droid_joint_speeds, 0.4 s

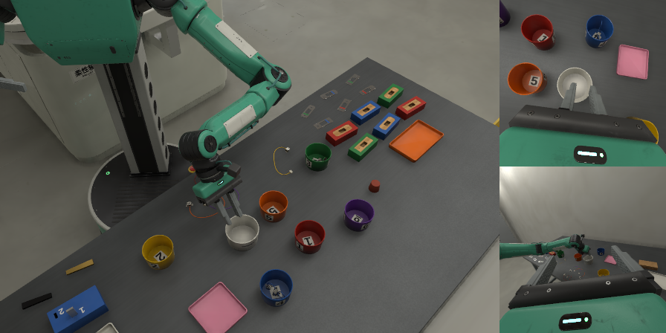R joints 41 24 -16 119 -90 63 -20, 548 -55 414, 23 97 -7, 97 -23 1, 110. L joints 42 49 -41 101 -149 93 71, 658 416 109, 41 34 -84, 64 -77 0, 26. Torso joints 692. Camera 1259 443 1010, -65 2 -76, 5 100 -1

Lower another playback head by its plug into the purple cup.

[-0.01, 0.00, 0.00, 0.00, 0.00, 0.00, -0.01, 0.00, 0.18, 0.10, -0.59, 0.45, 0.18, 0.42, 1.18, 0.77, 0.004]
